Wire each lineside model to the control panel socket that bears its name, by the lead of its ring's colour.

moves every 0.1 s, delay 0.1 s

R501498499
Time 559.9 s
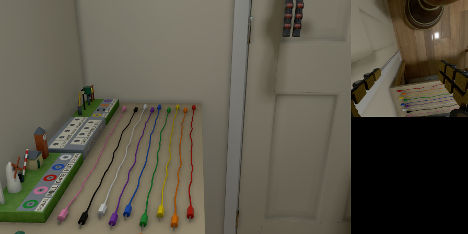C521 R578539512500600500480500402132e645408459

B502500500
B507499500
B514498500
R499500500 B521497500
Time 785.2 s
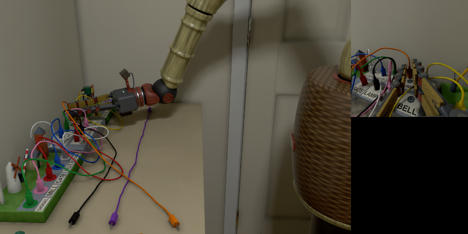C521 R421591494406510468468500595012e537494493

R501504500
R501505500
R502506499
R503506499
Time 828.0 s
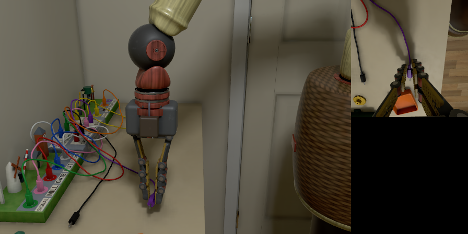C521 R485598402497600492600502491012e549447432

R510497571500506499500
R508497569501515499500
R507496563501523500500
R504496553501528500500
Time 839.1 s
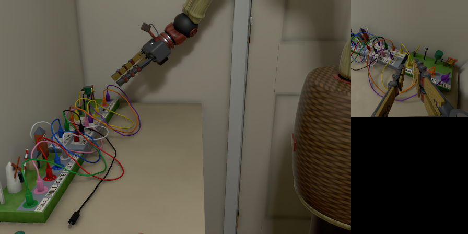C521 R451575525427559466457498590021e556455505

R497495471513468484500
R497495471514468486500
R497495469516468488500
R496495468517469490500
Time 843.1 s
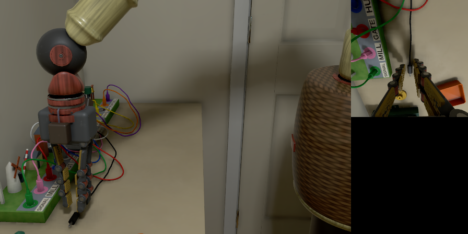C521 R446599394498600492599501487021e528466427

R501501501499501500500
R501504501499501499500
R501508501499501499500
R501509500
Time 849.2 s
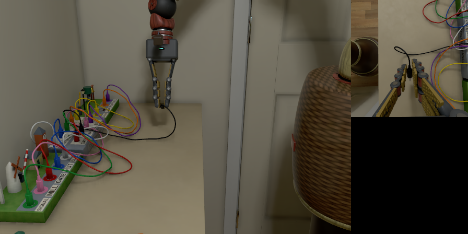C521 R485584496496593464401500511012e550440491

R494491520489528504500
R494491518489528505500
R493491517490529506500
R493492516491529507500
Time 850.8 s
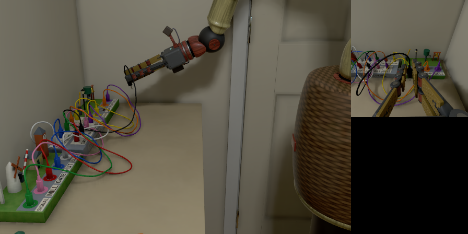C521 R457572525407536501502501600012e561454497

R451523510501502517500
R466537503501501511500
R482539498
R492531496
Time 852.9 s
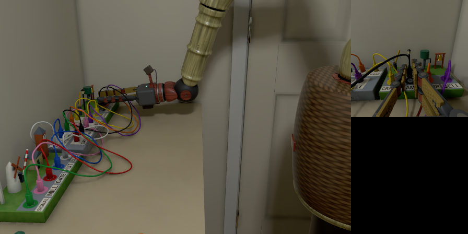C521 R435593530401510507507500600012e542491502

R502505498
R503506498
R503506498
R504507497
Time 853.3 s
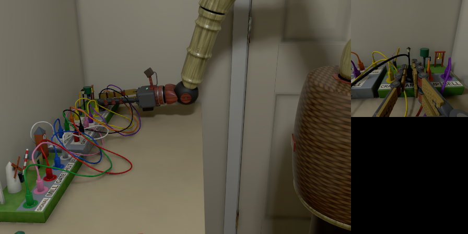C521 R435594530401510507507500600012e542493502

R505509497
R505510497
R506511496
R505510496
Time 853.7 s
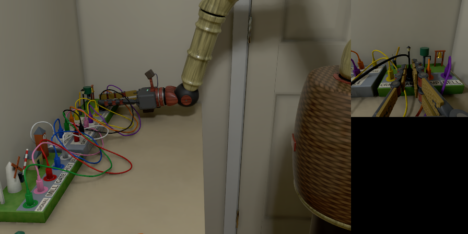C521 R435596530401509507507500600013e542495503

R506511496
R507513496
R507515496
R507516496
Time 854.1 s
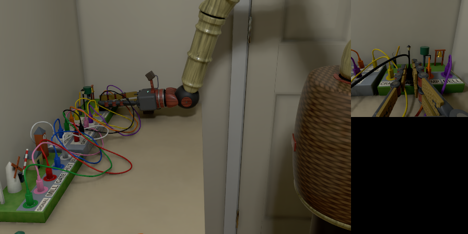C521 R435596530401507507507500600012e542496503

R508517496
hold
hold
R501499500500500500500
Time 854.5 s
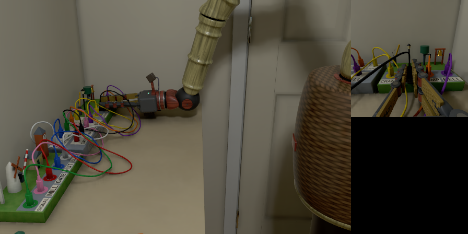C521 R436597530400507507507499600011e541498503

hold
hold
hold
hold
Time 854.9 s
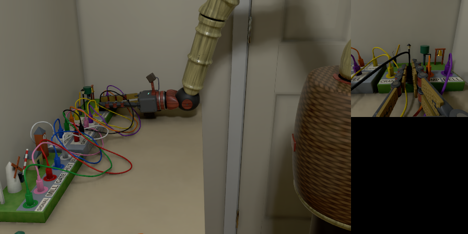C521 R436597530400506507507499600011e542498503

hold
R501498499500500500500
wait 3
R501498500500500500510
hold
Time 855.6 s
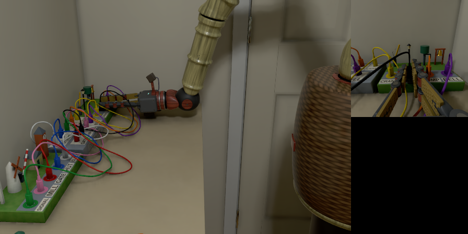C521 R436597530400506507507499600011e542497503

hold
hold
hold
R501498499
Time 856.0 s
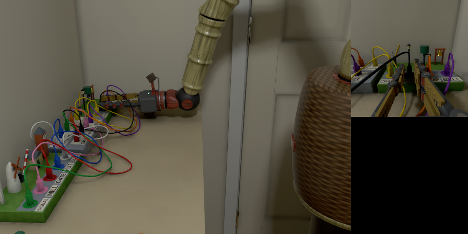C521 R436597530400506507507499600021e542497503

hold
R508496498
R518493497
R530485497
R538476496
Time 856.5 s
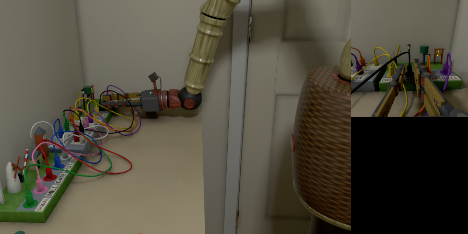C521 R439596530400507507507499600021e543495503

R535465493
R527458487
R515466488
R506483493
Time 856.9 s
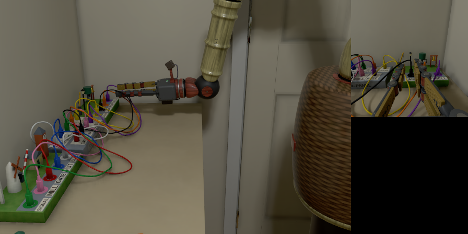C521 R452584527401507507507499600021e551481502

hold
hold
hold
hold
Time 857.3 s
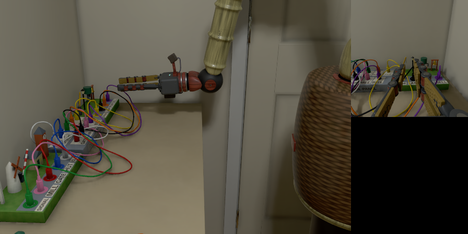C521 R453581525400507507507499600021e552478501

R502497499
R502497498
hold
R501498498
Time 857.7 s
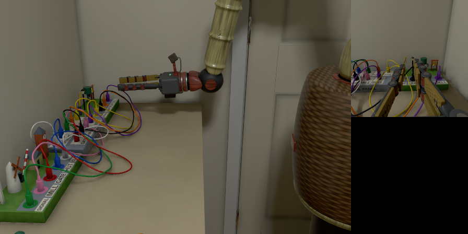C521 R454580525400506507507499600021e552477501

hold
hold
R504480492500500500540
R506462484500500500540
R507453480500500500540
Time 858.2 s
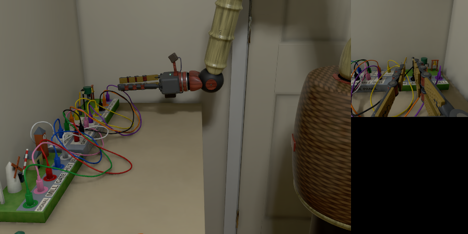C521 R454579524400507507507499600021e553475500

R506459480500500500540
R504467485500500501540
R502476490500500501540
R502488494500500500540
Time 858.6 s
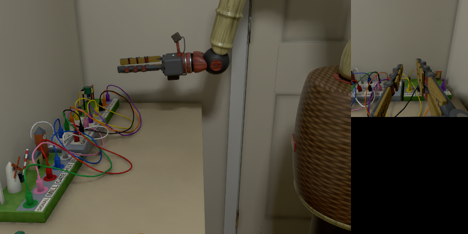C521 R457562517401507508508499600037e558460492

R501494498500500500534
hold
hold
hold
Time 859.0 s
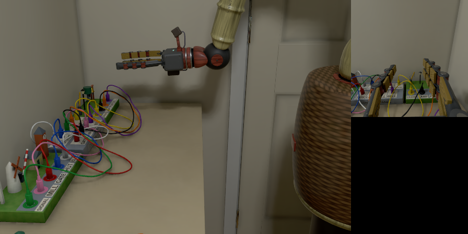C521 R457559516401507508508499600073e560458491

hold
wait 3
R500499500
hold
hold
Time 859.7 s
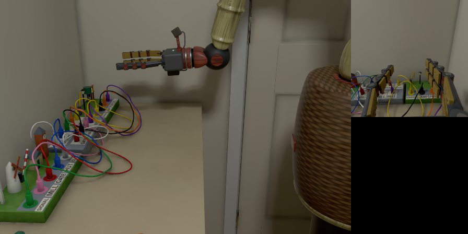C521 R457560516401507508508499600080e560458491

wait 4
R501499500
hold
hold
hold
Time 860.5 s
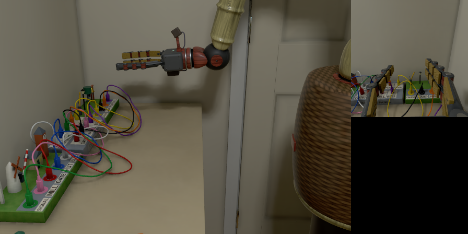C521 R457560516401507508508499600080e559458491

hold
hold
hold
hold
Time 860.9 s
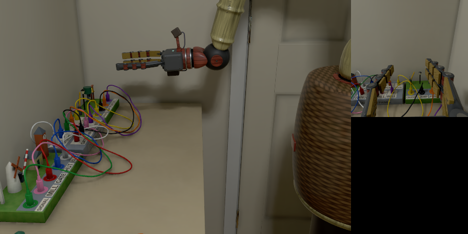C521 R457560516401507508508499600080e559458491

hold
hold
hold
hold
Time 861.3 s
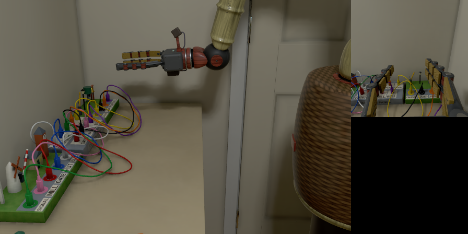C521 R457560516401507508508499600080e559458491

done
